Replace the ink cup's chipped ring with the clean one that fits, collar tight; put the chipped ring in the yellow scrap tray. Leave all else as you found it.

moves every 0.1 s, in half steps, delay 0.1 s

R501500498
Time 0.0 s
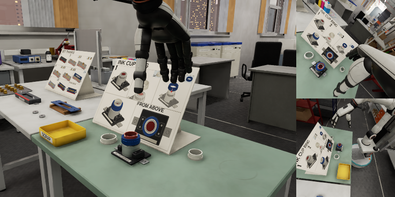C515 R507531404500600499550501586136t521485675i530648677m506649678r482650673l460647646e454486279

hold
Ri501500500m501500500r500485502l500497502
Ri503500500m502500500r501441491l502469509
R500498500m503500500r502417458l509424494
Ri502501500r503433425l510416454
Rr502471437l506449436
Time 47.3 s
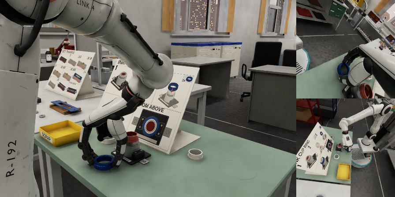C515 R471589403500600500404500527049t521531676i534602678m509602678r485561579l469559572e467486311

R501508498
R501508498
R501498498
hold
hold
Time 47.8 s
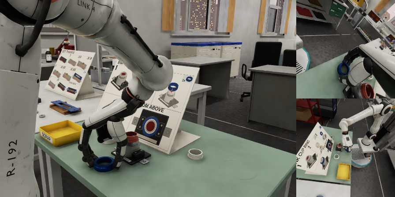C515 R471589403500600500404500527049t521531676i534602678m509602678r485561579l469559572e467487311

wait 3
Rt501519496i498491498m500491497
Rt500502500i500499500m500499500
Rt500499500i500501500m500501500
Rt500499500i500501500m500501500
Rt500499500i500502500m500502500
Rt500498500i500502500m500502500
Rt500493500i500507500m500507500r500499502l500499502
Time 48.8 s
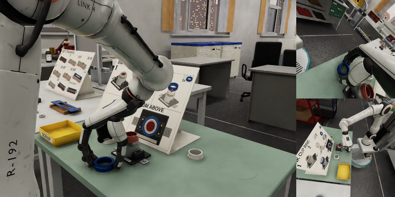C515 R471589403500600500404500527055t521528677i534605678m509605678r485561579l469559572e468486311

Rt500492500m500506500r500497509l501497507
Rt500495500i500503500m500503500r500498506l501498505
Rt500499500r501496506l501498507
R500488500t500497500i499504500m500504500r501497505l501499506
R500464500t500496500i499505500m500505500l501499505
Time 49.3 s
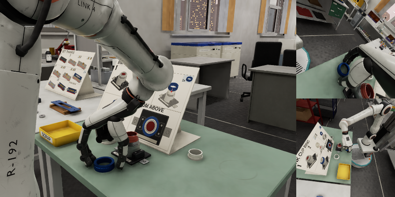C515 R471589403500600500404500527068t521521677i534610678m509611678r486556588l469556581e467486311

R502436501r500500503
R504414501r499501502
R507416503505506498500l500500501
R510442506516514493500r500501502
R510470506521516491500
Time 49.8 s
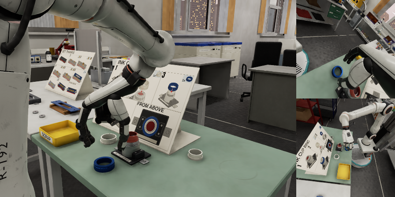C515 R473570405502600506405500531076t521518677i533615678m509615678r486556593l469556585e464485303

R510488506519514490500
R509496506514510493500
hold
hold
hold
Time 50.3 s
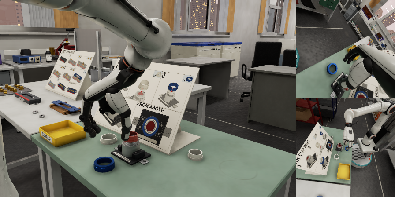C515 R475568406508599515408502538076t521517677i533615678m509615678r486557594l470556585e461485296

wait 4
R501500498t500499500i500502500m500499500
Rt500493501i498509502m499485494
Rt500482501i494517502m498463475
Rt500473499i492525499m499453449
Rt501476498i492522497m501466444
Rt500485498i494514497m502486459
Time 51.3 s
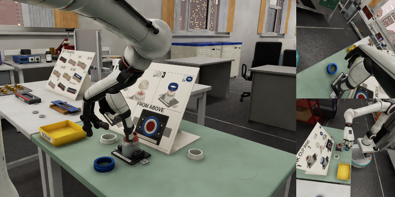C515 R475569406508599515408502538093t521490676i525643678m508564626r486557594l470556585e461485296

Rm501499483
Rm500500493
Rm500500497
hold
hold
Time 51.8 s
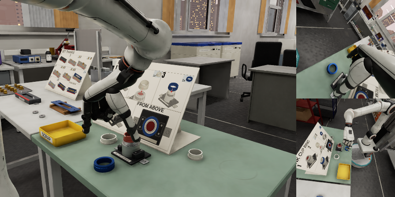C515 R475569406508599515408502538099t521484675i522646677m509562606r486557594l470556585e461485296

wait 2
R502498501502502501500t500503501i500499500
R510494508507506499500t500512502i500493501
R520490515513510494500t500517502i500489501
R527488519516512491500i500493499
R530488521519514490500t500509499i500495498
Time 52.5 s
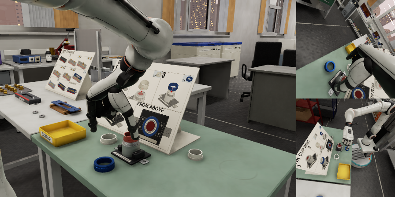C515 R479567411513596523411501546074t521502677i522632679m509562606r486557594l470556585e460484293

R528490522521516491500t500509499i500493499
R526494521521514491500t500510500i500489500
R521500517516510491500t500512500i500488500
R517508516510506496500t500511500i500488500
R514514514t500510500i500488500
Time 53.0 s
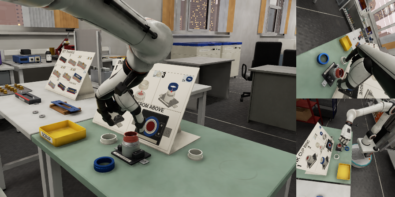C515 R486567417521592533416500554049t521518677i522615678m509562606r486557594l470556585e458485290

R512522513t500499500i500498500
R509524510t500504500i500495500m500500498r500501498l501500498
R508526507t500502500m500500499r500501500l501500500
R508524507t500504500
R505522509t500503500i500497500
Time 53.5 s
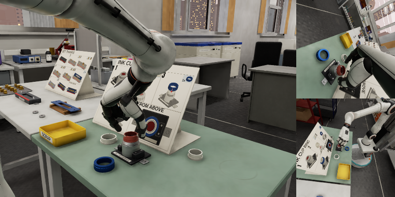C515 R488574420522592534416500554042t521522677i522609678m509562605r486558594l470556585e461484295

R503512503t500508499i500492499m500500497r500500497l500500497
R500504500t500501500i500501500m500500501r500499500l499500500
Rl500500501
Rt500501500i500498500
Rt500509500i500489500
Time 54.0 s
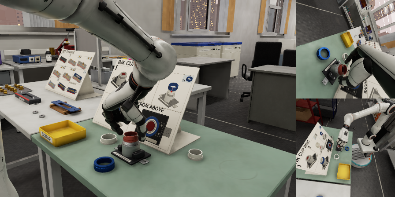C515 R488575420522592534416500554036t521527676i522605678m509562605r486557594l470556585e461485296

Rt500512500i500488500
Rt500511500i500489500
Rt500504500i499495500
Rt500499500i499499500
Rt501504499i501495499m500500498r499501499l500500498
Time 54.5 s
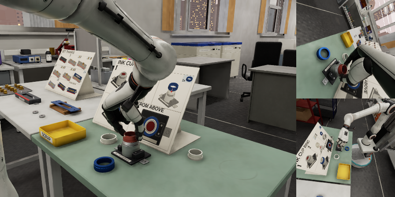C515 R488575420522592534416500554022t521535677i521596679m509562605r486557594l470556585e461485296

Rt501509498i502490497m500499495r500500496l501500496
Rt501512497i502488497r500500496
Ri501489497m500500495r500500496l501501496
Rt501513497i501488497m500500495r500500496l501501496
Rm500500496r500500496
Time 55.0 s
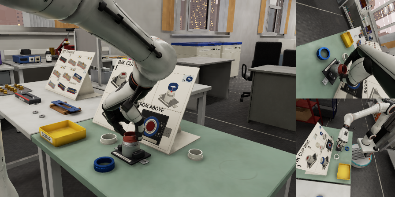C515 R488575420522592534416500554020t522536676i522594678m509562598r486557588l470557579e461485296

Rm500500496r500501496l500501497
R501496498m500500496r500501496l500501497
R501482498m500500496r499501496l500501497
R497466501m500501496r499501497l500501497
R476458512501496498500
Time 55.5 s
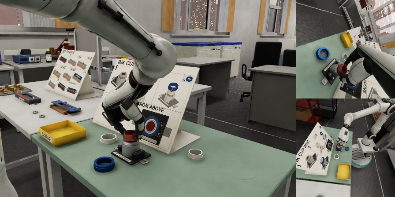C515 R487571421522591534416500554020t522536676i522594678m509562591r486558581l469558574e461484295

R452462524501490498500m500502498r500502498l500501498
R429476536502486501500
R416492544502484501500
R410500546502482501500r499502499
R408498547502482501500
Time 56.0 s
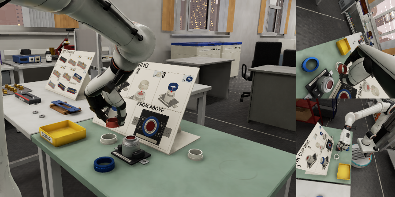C515 R469567431518591537410501543021t522536676i522594678m509564590r486560580l469559572e462485300

R410498548504482501500
R410498546504482501500
R409498545504482501500
R409498545504482501500
R410500546504480501500
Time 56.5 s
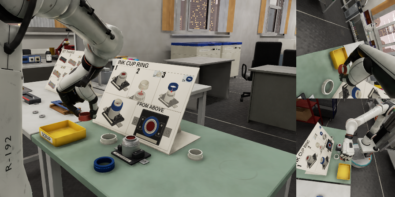C515 R441567445512591540403501526021t522536676i522594678m509564590r485561579l469559572e461487312

R412504547504480501500
R416516544503482503500
R424532538503484503500
R454544524504490501500
R478548511
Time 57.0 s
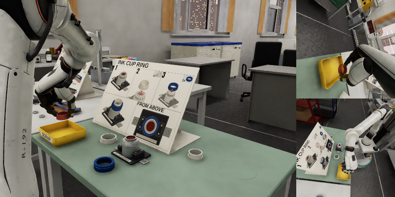C515 R423573455507590542401502513021t522536676i522594678m509564590r485561579l469559572e458491327

R496528500
R501510498503500503500
hold
hold
R501496498
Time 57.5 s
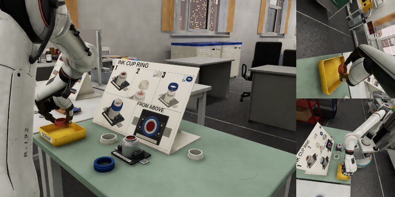C515 R422577456506590543401500513021t522536676i522594678m509564590r485561579l469559572e458492328

hold
R501496498
R501494498
hold
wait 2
R502516494
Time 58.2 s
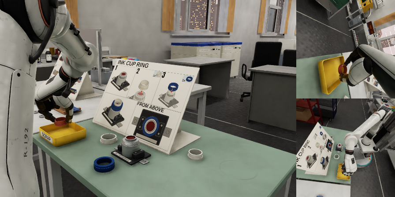C515 R422577456506590544401500513021t522536676i522594678m509564590r485561579l469559572e458491328

R506532491
R507540494t500512497m500500499
R504536495
R501528496
R501518496
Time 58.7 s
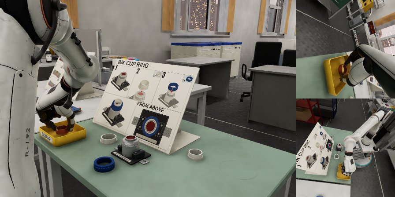C515 R423586455506590543401500513021t521536676i522594678m509564589r485561579l469559572e458492330

hold
hold
hold
R501498498t500506499i500494499
Rt501500500i500499500
Rt500499500i500501500
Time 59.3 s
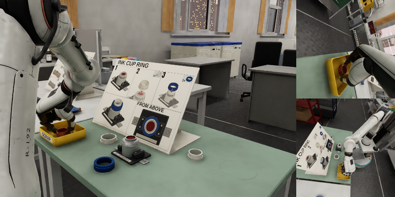C515 R423587455506590543401500513022t521536676i521594678m509564589r485561579l469559572e458492330

Rt500498500i501501500
Rt500498500i501502500
Rt500498500i500503500
Rt500495500i500507500m500499506r500500504l501498504
Rt500496500i499506500m500499508r500498505l500498505
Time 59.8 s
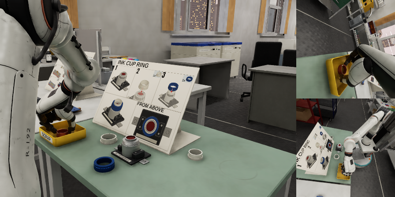C515 R423587455506590543401500513027t521533676i522598678m509564589r485561580l469559572e458492330

Rm500501510r500497510l501498508
Rm500500509l501498506
Ri500501500m499499507r500501505l500500504
Rm499500503r500500503l500500502
Rm500500502r500500503l501500503
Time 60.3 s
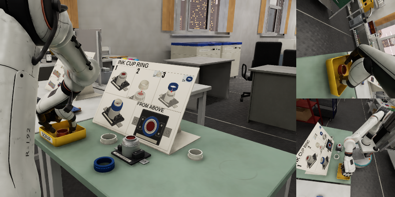C515 R423587455506590543401500513033t521529676i522604678m509562603r486558592l469556582e458492330

Rm500500502l501500502
Rr500499502l501500502
R501484498t501494501i500506500
R501458498
R503428497t500495500i500504500
R507406494
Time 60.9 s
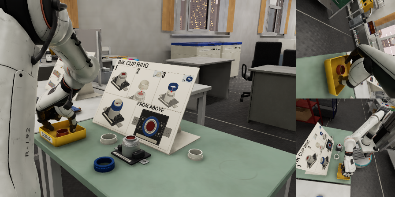C515 R423579455506590544401500513041t522524677i522610678m509562605r486557594l470556585e458491327

R527410487500502500500
R558432478498504499500
R584464469497504501500
R596486465497506501500
R601498463498506499500
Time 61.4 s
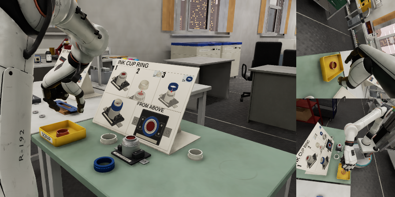C515 R439564449506590543401499516042t521523676i522610678m509562605r486557594l470556585e462488318

R600500461498506499500
R602500461496506499500
R601502463496506499500
R601502463496506499500
R601500463496506499500
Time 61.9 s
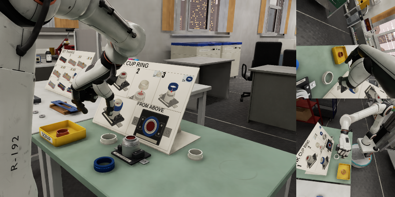C515 R464564440508590543402499521042t521523676i522610678m509562605r486557594l470556585e466487311

R602502461496506499500
R600502461496506499500
R602502461496506499500
R602500461497506497500
R601502463497506497500
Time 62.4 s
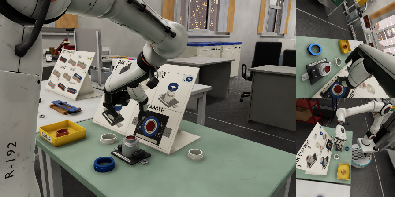C515 R494564429510590541403499526042t521523676i522610678m509562605r486557594l470556585e470487310

R603502464496506499500
R604502462496506499500
R602502461496506499500
R601504463498508499500
R600508465496508499500
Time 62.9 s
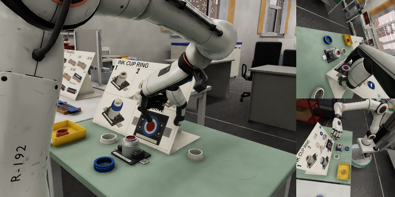C515 R521564419512591540405499531042t521523676i522610678m509562605r486557594l470556585e478488312

R592526470496506499500
R573556480
R549572492
R524570499499502497500
R506546502
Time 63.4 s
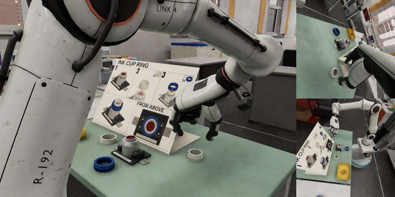C515 R538578415513592538406499534042t521523676i522610678m509562605r486557594l470556585e487492317

R498520499
hold
hold
hold
hold
